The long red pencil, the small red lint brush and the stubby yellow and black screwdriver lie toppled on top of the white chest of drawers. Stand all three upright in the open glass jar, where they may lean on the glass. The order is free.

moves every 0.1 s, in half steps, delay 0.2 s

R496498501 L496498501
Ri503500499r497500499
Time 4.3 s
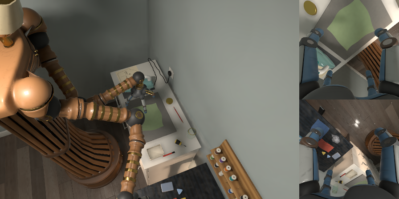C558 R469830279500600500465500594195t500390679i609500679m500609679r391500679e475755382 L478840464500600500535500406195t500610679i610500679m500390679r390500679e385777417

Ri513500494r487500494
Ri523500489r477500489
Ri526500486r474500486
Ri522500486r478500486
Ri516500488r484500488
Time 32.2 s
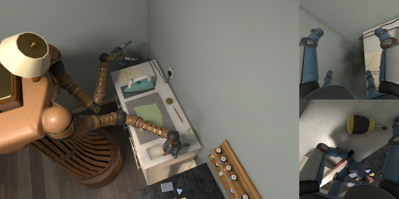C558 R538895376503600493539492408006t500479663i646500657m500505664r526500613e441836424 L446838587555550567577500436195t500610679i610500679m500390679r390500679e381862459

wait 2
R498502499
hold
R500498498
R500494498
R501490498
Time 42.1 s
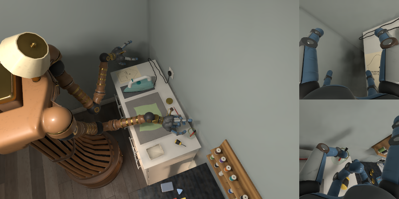C558 R561860417594531486482507402036t500479664i646500657m500535679r526500613e394863415 L446838587555550567577500436195t500610679i610500679m500390679r390500679e381862459

R472480521500502533500
R477482516498500527500
R484486510498502519500e517460553
R491494504500502510500e510468543
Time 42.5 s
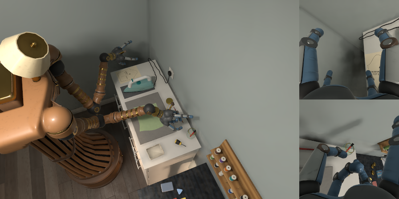C558 R554856423582555485481501402036t500479664i646500657m500535679r526500613e399855428 L446838587555550567577500436195t500610679i610500679m500390679r390500679e381862459

hold
R499498496500500502500
hold
hold
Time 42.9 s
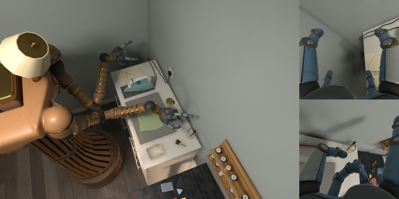C558 R553856424579559484481500402036t500479664i646500657m500535679r526500613e399851434 L446838587555550567577500436195t500610679i610500679m500390679r390500679e381862459

R495500503501500504500t500491499m500506493r459500557
R492502510502500510500t500497499m500500485r381500571
R487506522502500518500t500503499m500499485r330500534
R481508531504498524500t500504500m500494491r358500494
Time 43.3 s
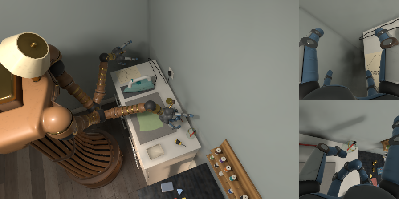C558 R552856424578561485481500402041t500475664i646500657m500536675r515500642e400850434 L446838587555550567577500436195t500610679i610500679m500390679r390500679e381862459

R475508541505498530500t500500499m500490497
R472512546505498536500t500495499m500489499
R472512548505496538500m500494499
R472512548506496540500t500501500m500494500
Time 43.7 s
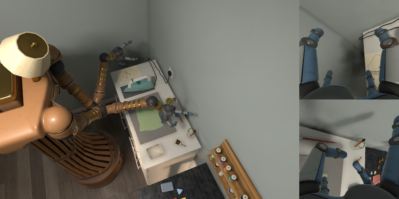C558 R548859432565575487482499402031t500477663i646500657m500529663r357500661e403844442 L446838587555550567577500436195t500610679i610500679m500390679r390500679e381862459

R472512546507498539500t500501500m500499499
R472512548507498539500t500506497i497500503m500493495r503500502
R472514546506498540500t500502500i501500500m500498500r500500499
R474512547505496538500t500503499i499500501m500495498r500501500
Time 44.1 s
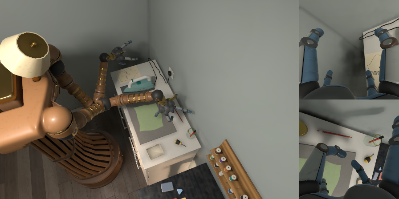C558 R541863443541591492485498401027t500476663i646500658m500522663r354500658e411831451 L446838587555550567577500436195t500610679i610500679m500390679r390500679e381862459

R474514547507496537500t500508495i497500502m500487492r504500503
R472514546507498537500t500501501i501500499m500501501r498500499
R472514548507498539500t500503499i501500499m500496499r501500501
R474514547507496539500t500496504m500508506r497500497
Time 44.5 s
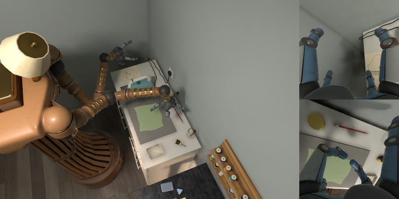C558 R533867455511599496488498401009t500483659i641500662m500512657r357500660e423816456 L446838587555550567577500436195t500610679i610500679m500390679r390500679e381862459

R474514545507496537500t500498502i505500496r499500499e562444493
R473514543507498535500e563434495
R475512541506498534500e563442487
R478510536507498527500
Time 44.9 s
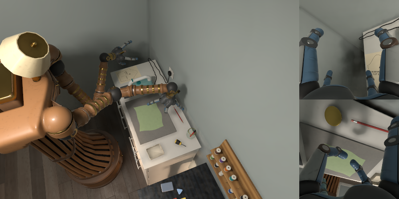C558 R527871466482598500491498400020t500480663i645500659m500519662r354500657e435804456 L446838587555550567577500436195t500610679i610500679m500390679r390500679e381862459

R485508524505498519500
R491504513503498514500
R495500503
hold
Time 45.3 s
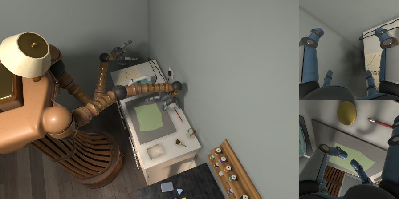C558 R523872472467594502493499400020t500480663i646500657m500520662r354500657e442799453 L446838587555550567577500436195t500610679i610500679m500390679r390500679e381862459

hold
hold
hold
hold
hold
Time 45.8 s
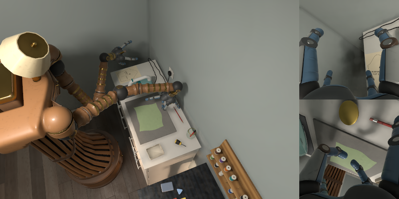C558 R523873473466594502493500400020t500480663i646500657m500520662r354500657e444798452 L446838587555550567577500436195t500610679i610500679m500390679r390500679e381862459

R499498496
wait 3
Rr499500499
Rr515500512
Rr516500512
Rr516500512
Rr517500510
Rr517500509
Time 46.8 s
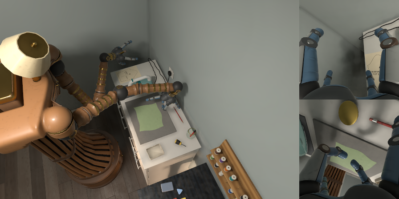C558 R523872473466594502493500400020t500480663i646500657m500520662r363500665e444798452 L446838587555550567577500436195t500610679i610500679m500390679r390500679e381862459

Rr518500509
Rr518500508
Rr518500507
Rr519500506
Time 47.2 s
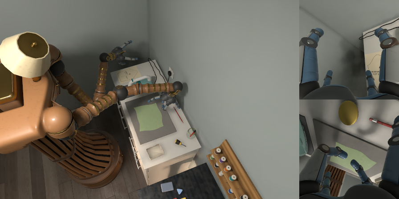C558 R523872473466594502493500400020t500480663i646500657m500520662r385500678e444798452 L446838587555550567577500436195t500610679i610500679m500390679r390500679e381862459

Rr519500505
Rr519500504
R497500497r519500503
R497508497r519500502
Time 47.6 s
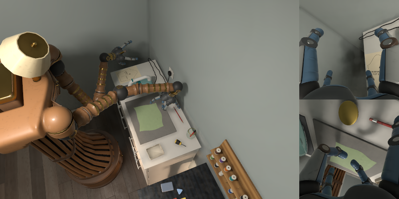C558 R523872473466594502493500400020t500480663i646500657m500520662r405500684e444798452 L446838587555550567577500436195t500610679i610500679m500390679r390500679e381862459

R497518497r519500501
R498530499r519500500
R498538499r519500499
R496534499r519500498
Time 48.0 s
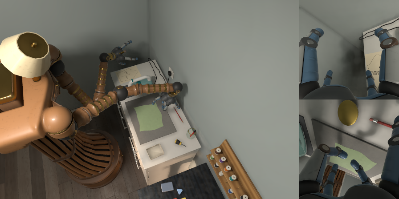C558 R523875472466594502493500400020t500480663i646500657m500520662r427500687e444799452 L446838587555550567577500436195t500610679i610500679m500390679r390500679e381862459

R495526497r519500497
R495516497r518500496
R493510496r518500495
R490502494r518500495
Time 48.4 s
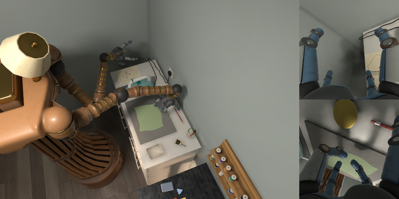C558 R522883472466594502493500400020t500480663i646500657m500520662r453500685e445802450 L446838587555550567577500436195t500610679i610500679m500390679r390500679e381862459

R488500493r517500494
R488498493r517500493
R488498493r516500492
R490498492r516500491
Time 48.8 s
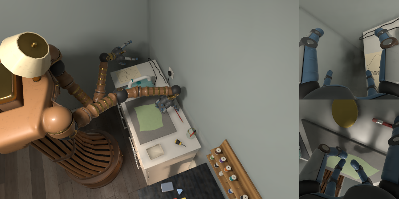C558 R521884472466594502493500400020t500480663i647500657m500520662r473500679e442804451 L446838587555550567577500436195t500610679i610500679m500390679r390500679e381862459

R490498494r515500491
R490498494r515500490
R492498494r514500489
R497492497r513500489
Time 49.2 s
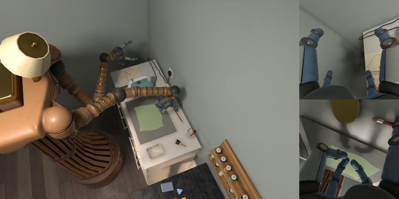C558 R519884471466594503493500400020t500480663i647500657m500520662r492500669e440805453 L446838587555550567577500436195t500610679i610500679m500390679r390500679e381862459

R502484500r513500488
R502470500r512500488
R500460498r511500487
R500458498r511500487e507464511
